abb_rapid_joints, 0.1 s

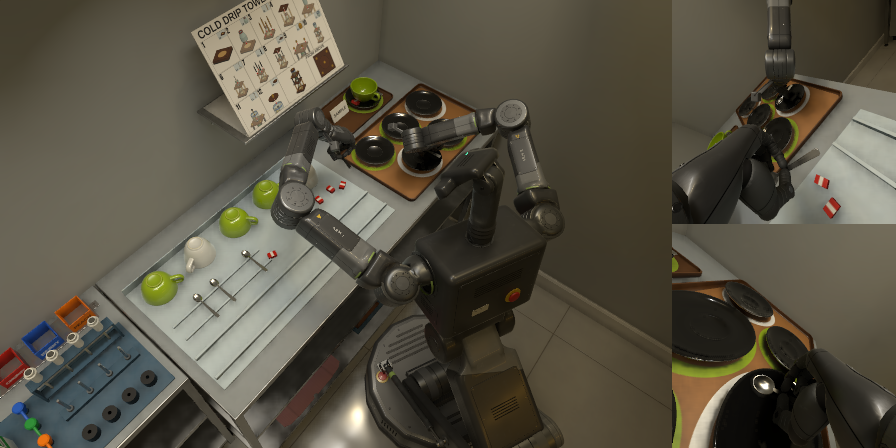R joints 122 20 -124 91 -108 97 -47, 595 -219 18, 8 -20 -98, 39 -90 21, 0, tips 18 35 106, 19 53 107, 6 43 69, -10 41 61, -22 40 55. L joints -54 147 70 72 139 -66 -53, 593 125 137, -1 0 -100, -14 99 1, 0, tips 17 -37 107, 19 -52 108, 7 -43 68, -10 -41 61, -22 -40 55. Torso joints 153. Base. Camera -379 602 1284, 53 -25 -81, -42 -91 0
T_ROB_R: MoveAbsJ [121.8,20.5,-124.3,90.9,-107.7,97.1,-46.5], vmax, fine, tool0;
T_ROB_R: g_MoveTo 0.0;
T_ROB_R: Set_thumb [17.5,35.2,106.2];
T_ROB_R: Set_index [19.1,53.5,107.5];
T_ROB_R: Set_middle [6.3,43.4,68.7];
T_ROB_R: Set_ring [-9.7,41.4,60.9];
T_ROB_R: Set_little [-21.5,39.9,55.1];
T_ROB_L: MoveAbsJ [-54.4,146.5,70.2,71.9,139.0,-66.2,-53.0], vmax, fine, tool0;
T_ROB_L: g_MoveTo 0.0;
T_ROB_L: Set_thumb [17.5,-36.6,106.8];
T_ROB_L: Set_index [19.1,-51.9,107.9];
T_ROB_L: Set_middle [6.7,-43.5,68.5];
T_ROB_L: Set_ring [-10.3,-40.9,60.6];
T_ROB_L: Set_little [-21.7,-40.2,55.2];
Set_torso [152.7];
Set_base [0.0,0.0,0.0];

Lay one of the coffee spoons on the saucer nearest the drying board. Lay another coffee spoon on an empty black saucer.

T_ROB_R: g_MoveTo 1.7;
T_ROB_R: Set_thumb [17.5,33.6,106.4];
T_ROB_R: Set_index [18.1,58.5,107.5];
T_ROB_R: Set_middle [6.3,43.4,69.7];
T_ROB_R: Set_ring [-9.9,41.0,61.8];
T_ROB_R: Set_little [-21.0,40.1,55.8];
T_ROB_L: g_MoveTo 0.6;
T_ROB_L: Set_thumb [18.2,-38.8,104.5];
T_ROB_L: Set_index [19.1,-50.3,107.3];
T_ROB_L: Set_middle [6.6,-43.5,69.0];
T_ROB_L: Set_ring [-10.5,-41.2,60.4];
T_ROB_L: Set_little [-21.3,-40.1,56.0];
Set_base [-0.1,0.1,0.0];
